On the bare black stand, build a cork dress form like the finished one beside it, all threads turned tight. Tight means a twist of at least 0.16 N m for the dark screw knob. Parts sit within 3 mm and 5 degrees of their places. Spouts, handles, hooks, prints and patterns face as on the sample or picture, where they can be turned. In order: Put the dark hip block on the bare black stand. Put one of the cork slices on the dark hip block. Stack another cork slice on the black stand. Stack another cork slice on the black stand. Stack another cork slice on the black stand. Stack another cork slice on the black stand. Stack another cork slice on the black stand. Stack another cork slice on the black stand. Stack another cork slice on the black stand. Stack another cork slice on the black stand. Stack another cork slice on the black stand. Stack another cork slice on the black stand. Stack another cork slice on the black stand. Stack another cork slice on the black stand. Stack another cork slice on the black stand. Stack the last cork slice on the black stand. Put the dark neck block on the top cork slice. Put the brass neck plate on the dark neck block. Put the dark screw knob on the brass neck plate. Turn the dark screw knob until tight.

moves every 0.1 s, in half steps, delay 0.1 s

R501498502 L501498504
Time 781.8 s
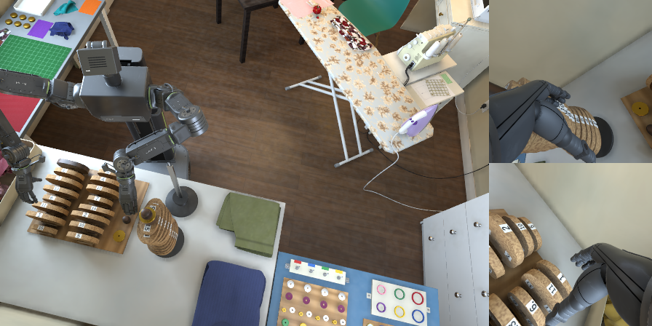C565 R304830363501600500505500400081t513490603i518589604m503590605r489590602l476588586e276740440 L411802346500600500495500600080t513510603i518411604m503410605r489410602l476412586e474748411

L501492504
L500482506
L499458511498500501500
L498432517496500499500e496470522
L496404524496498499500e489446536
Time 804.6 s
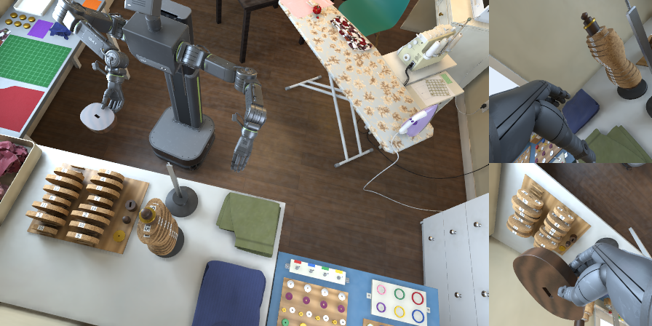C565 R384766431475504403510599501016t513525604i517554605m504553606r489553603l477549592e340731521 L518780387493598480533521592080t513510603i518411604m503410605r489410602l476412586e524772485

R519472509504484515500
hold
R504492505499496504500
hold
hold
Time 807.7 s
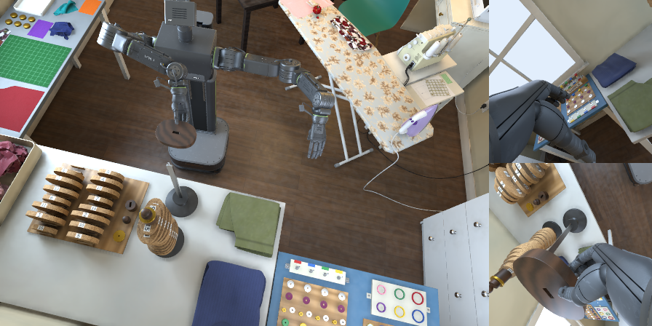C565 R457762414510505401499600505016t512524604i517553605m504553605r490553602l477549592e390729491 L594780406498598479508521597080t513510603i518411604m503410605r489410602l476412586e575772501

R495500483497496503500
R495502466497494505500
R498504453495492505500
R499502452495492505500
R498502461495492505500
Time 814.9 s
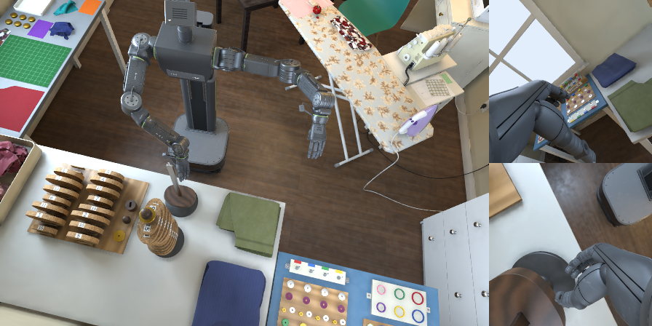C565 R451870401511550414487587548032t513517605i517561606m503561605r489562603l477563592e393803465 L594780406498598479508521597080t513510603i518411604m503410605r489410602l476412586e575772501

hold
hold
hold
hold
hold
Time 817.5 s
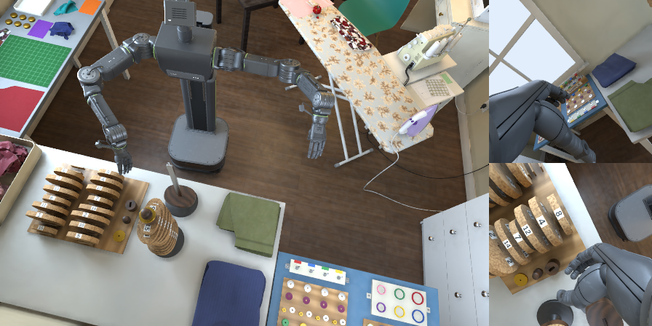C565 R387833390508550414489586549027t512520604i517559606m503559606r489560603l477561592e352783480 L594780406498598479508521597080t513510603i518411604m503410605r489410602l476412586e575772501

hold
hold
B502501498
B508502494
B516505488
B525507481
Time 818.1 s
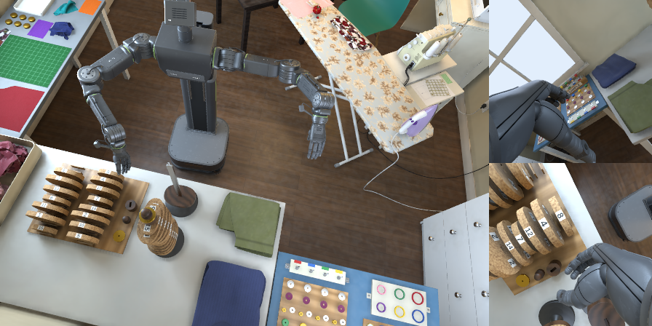C565 R386832389507550414489587549027t512520604i517559606m503559606r489560603l477561592e352783479 L593780404498598479509521597080t513510603i518411604m503410605r489410602l476412586e575772499

B533509474
B541511469
B547513464
B552514460
B555514457
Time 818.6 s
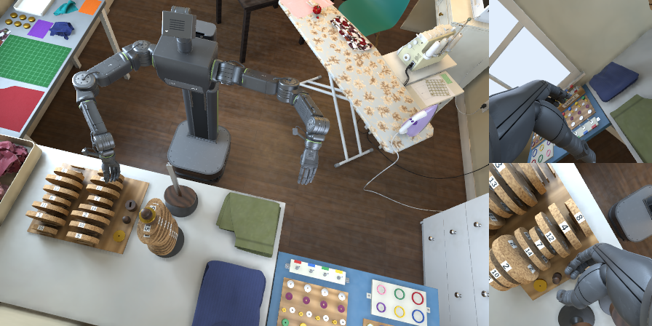C565 R373833377499550413494586550027t512520604i517559606m503559606r489560603l477561592e348783471 L581780372496598479518521596080t513510603i518411604m503410605r489410602l476412586e572772469

B557514456
B557514456
B557515456
B555514458
B551514461
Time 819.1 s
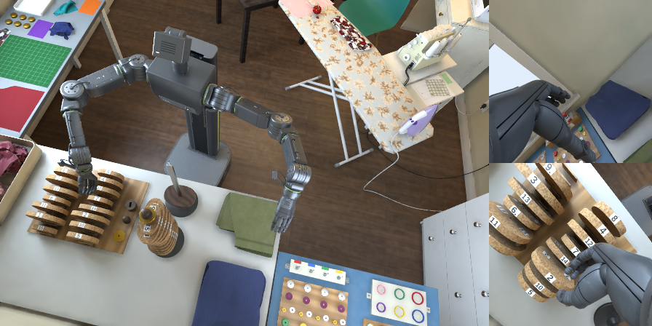C565 R349833362485550415502586550027t512520604i517559606m503559606r489560603l477561592e339783459 L553780324493598480533521592080t513510603i518411604m503410605r489410602l476412586e560772421

B546512464
B540511468
B533509474
B525507481
B517505487
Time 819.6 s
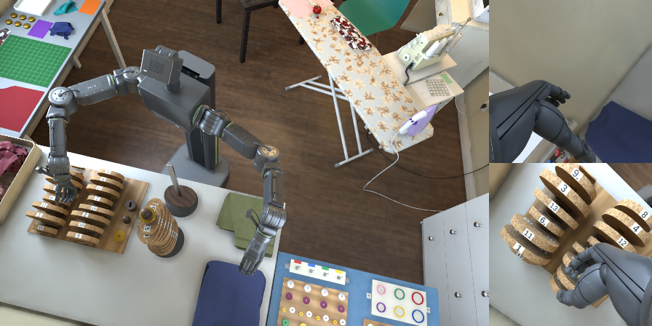C565 R328833353474550417508586550027t512520604i517559606m503559606r489560603l477561592e330783451 L526780289490598481544521587080t513510603i518411604m503410605r489410602l476412586e546772385

hold
hold
hold
hold
hold
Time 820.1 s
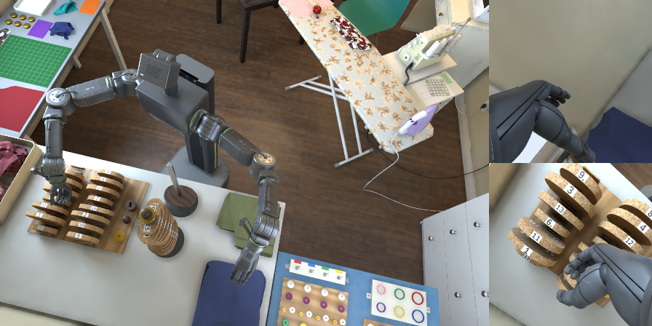C565 R325832352472550418509586549027t512520604i517559606m503559606r489560603l477561592e329783449 L522780284490598481546521586080t513510603i518411604m503410605r489410602l476412586e543772379

hold
R498500501
hold
hold
hold
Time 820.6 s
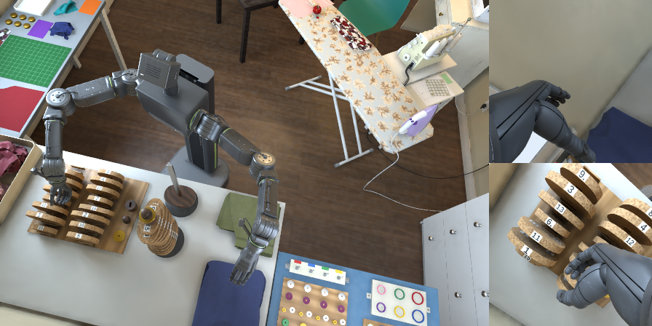C565 R325833351473550418509586550027t512520604i517559606m503559606r489560603l477561592e329783449 L521780283490598482546521586080t513510603i518411604m503410605r489410602l476412586e542772379

hold
hold
R499500502498504499500
R499500502495508497500
R498504501492516492500
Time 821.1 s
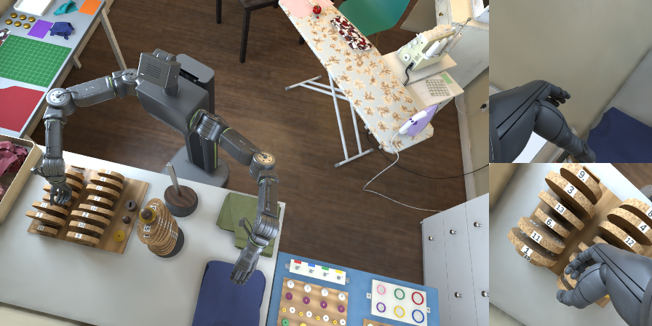C565 R325833352472550418510586549027t512520604i517559606m503559606r489560603l477561592e329783449 L521780283490598482546521586080t513510603i518411604m503410605r489410602l476412586e542772378

R496506499489524489500
R495510497483532484500
R495510495480538481500
R493512496478540479500
R493512496478542479500
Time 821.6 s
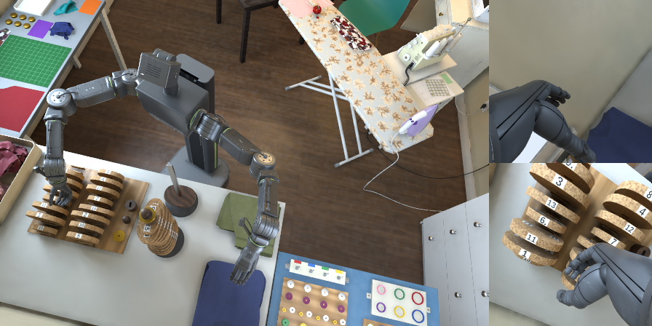C565 R324834351462546419524589539027t512520604i517559606m503559606r489560603l477561592e329785449 L521780283490598482546521586080t513510603i518411604m503410605r489410602l476412586e542772379

R493512496478542479500
R495512495478542479500
R494510493478542479500
R495512495478542479500
R494510493478542479500
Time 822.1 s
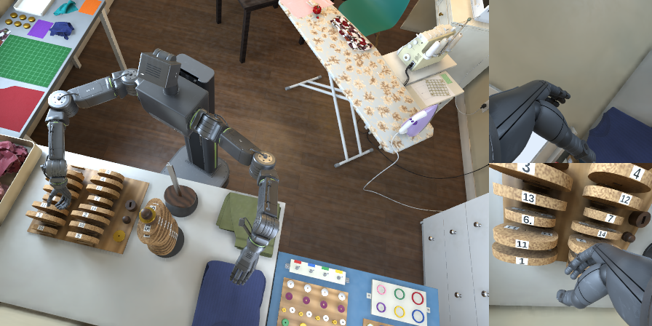C565 R322836349446541427545588515027t512520604i517559606m503559606r489560603l477561592e328789450 L521780283490598481546521586080t513510603i518411604m503410605r489410602l476412586e542772379

R494510493478542479500e503514497
R494510493478542479500e504512493
R492512494478544479500e505512495
R492512494478544479500
R492510494478544479500
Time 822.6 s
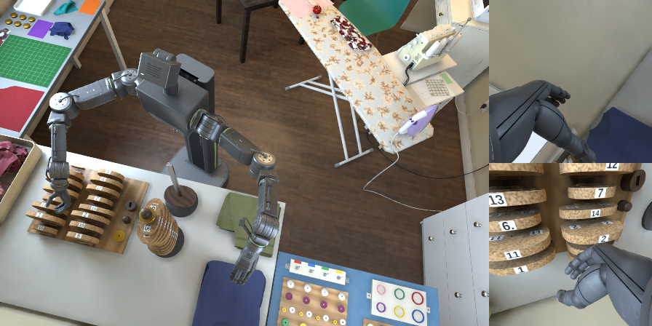C565 R320839348431539439558581487027t512520604i517559606m503559606r489560603l477561592e329792449 L521780283490598482546521586080t513510603i518411604m503410605r489410602l476412586e542772379

R492510494478542479500
R492510494478542479500
R492510492478542479500
R492510492478542479500
R492510492478542479500
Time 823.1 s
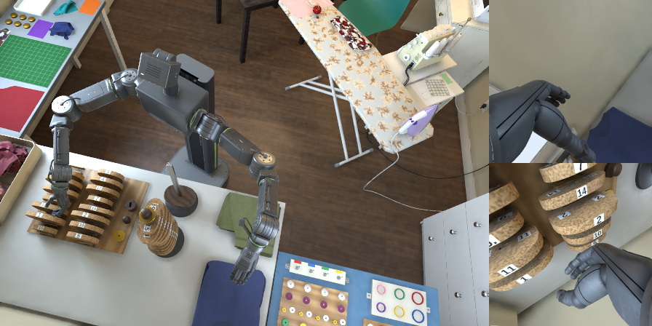C565 R318841346421542455560568458027t512520604i517559606m503559606r489560603l477561592e330795447 L521780283490598481546521586080t513510603i518411604m503410605r489410602l476412586e542772379

R492510494478542479500
R490510494478544479500
R490508492478544479500
R490508492478542479500
R490508492476542480500
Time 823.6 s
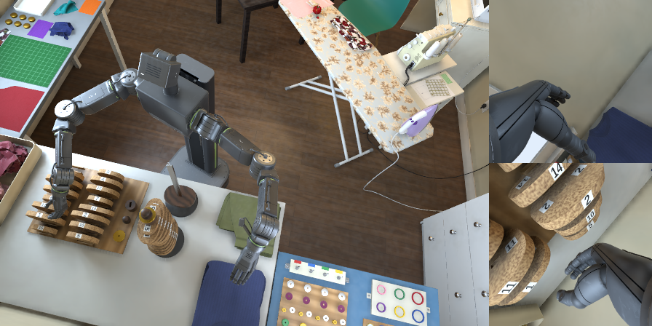C565 R316843345417549473552551432027t512520604i517559606m503559606r489560603l477561592e332799445 L521780283490598481546521586080t513510603i518411604m503410605r489410602l476412586e542772379

R492510492478542479500
R490508492478544479500
R490510492478542481500
R490508492478542481500
R490508494478542481500e518510476
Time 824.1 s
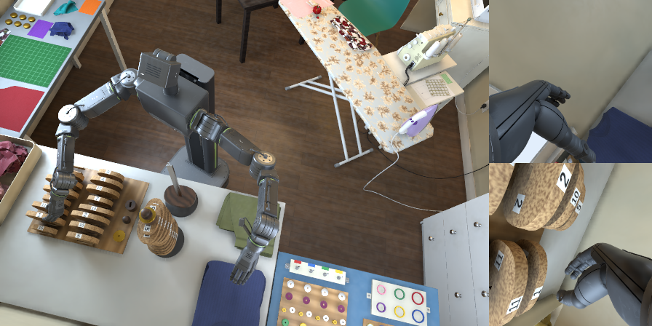C565 R314846343420559491532531411027t512520604i517559606m503559606r489560603l477561592e336804441 L521780283490598481546521586080t513510603i518411604m503410605r489410602l476412586e542772379

R490508494478544479500
R488508493476544480500
R488508493476542480500
R488508493478542479500
R488508495478542479500
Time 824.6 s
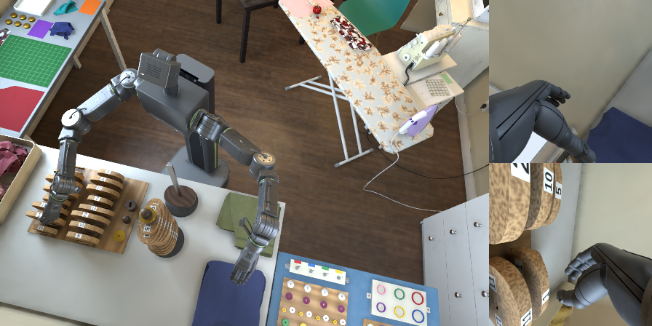C565 R312848342427568503510515402027t512520604i517559606m503559606r489560603l477561592e338806438 L521780283490598481546521586080t513510603i518411604m503410605r489410602l476412586e542772379

R488508495480540481500
R489508497481536484500
R491506498486526487500
R496502499490518492500
R498500501495510495500
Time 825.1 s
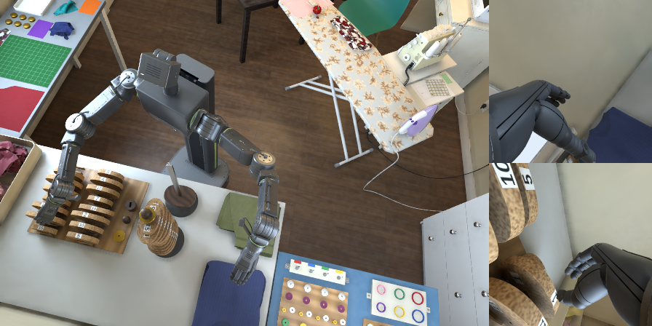C565 R311850340438578511484502401027t512520604i517559606m503559606r489560603l477561592e342808434 L521780283490598481546521586080t513510603i518411604m503410605r489410602l476412586e542772379

hold
hold
hold
R493514506
R488530509
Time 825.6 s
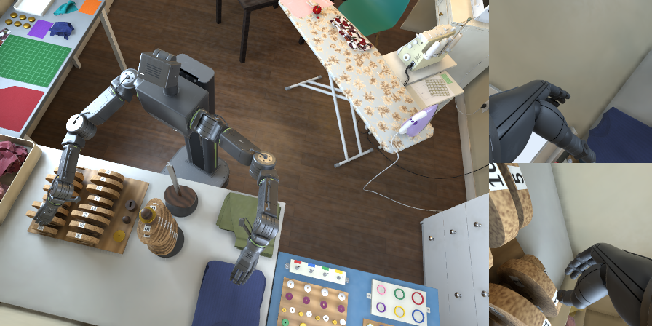C565 R310851340441580512480500402027t512520604i517559606m503559606r489560603l477561592e343808433 L521780283490598481546521586080t513510603i518411604m503410605r489410602l476412586e542772379

R482546511499500498500
R480554512
R482552509
R484544509
R489532507
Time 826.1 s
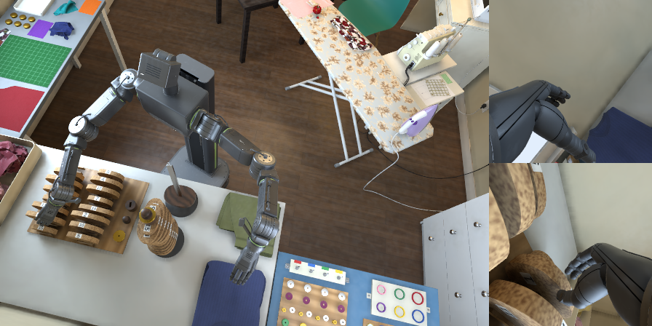C565 R307860341441580512480501402027t512520604i517559606m503559606r489560603l477561592e344811433 L521780283490598481546521586080t513510603i518411604m503410605r489410602l476412586e542772379

R493520504
hold
R497504505
hold
R499500504t500503500i500496500m500496500r500496500l500497500
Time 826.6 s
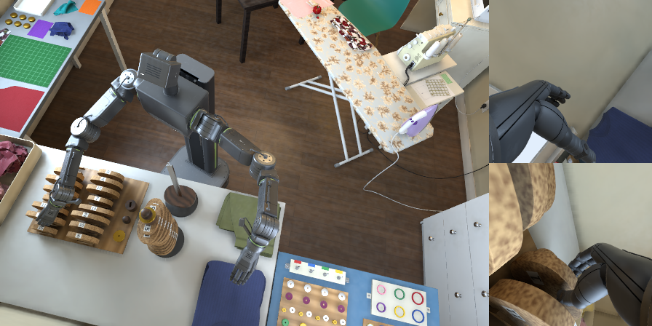C565 R306863342441580512480500402027t512520604i517559606m503559606r489560603l477561592e346813433 L521780283490598482546521586080t513510603i518411604m503410605r489410602l476412586e542772379

Rt500505500i500494500m500494500r500494500l500495500
Ri500494500m500494500r500494500l500495500
Rt500502500i500494500m500494500r500494500l500495500
Rt501505499i500497499m500498499r500493499l500493500
Rt502515495i500493497m500498498r500495500
